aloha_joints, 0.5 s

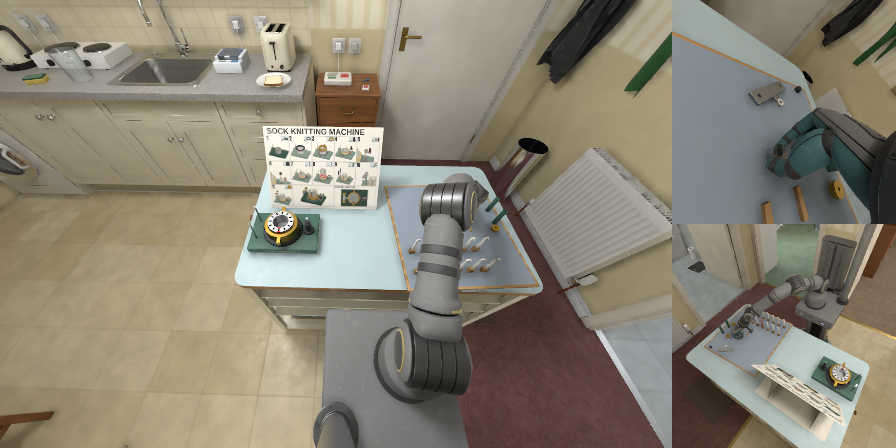R joints 6 57 -34 80 48 18 -17, 565 -297 24, 0 0 -100, 73 -69 0, 9, tips 13 22 104, 13 53 105, 6 36 62. Torso joints 535. Base. Camera 13 160 697, 58 1 -81, 2 -100 0
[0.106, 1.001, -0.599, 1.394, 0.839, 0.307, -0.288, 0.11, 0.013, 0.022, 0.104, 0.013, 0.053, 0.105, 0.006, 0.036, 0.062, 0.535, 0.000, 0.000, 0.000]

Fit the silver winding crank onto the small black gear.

[0.063, 0.944, -0.629, 1.441, 0.819, 0.328, -0.276, 0.00, 0.015, 0.042, 0.098, 0.016, 0.036, 0.099, 0.006, 0.036, 0.056, 0.535, 0.000, 0.000, 0.000]
